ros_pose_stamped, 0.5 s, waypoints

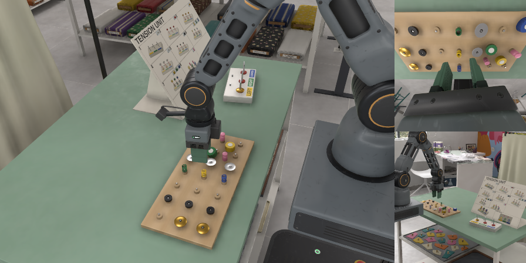R 426 73 105, 0 0 -100, 21 -98 0, 38. Base. Camera 153 664 701, 33 -70 -63, -92 -40 -4
pose: {position: {x: 0.4260, y: 0.0727, z: 0.1048}, orientation: {x: 0.994, y: 0.107, z: 0.000, w: 0.002}}
gripper: {position: 0.0384}
base: {forward: 0.0000, left: 0.0000, turn_left: 0.000}

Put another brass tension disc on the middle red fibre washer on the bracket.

pose: {position: {x: 0.4161, y: 0.2249, z: 0.0669}, orientation: {x: 0.994, y: 0.108, z: 0.001, w: -0.001}}
base: {forward: 0.0001, left: 0.0000, turn_left: 0.000}
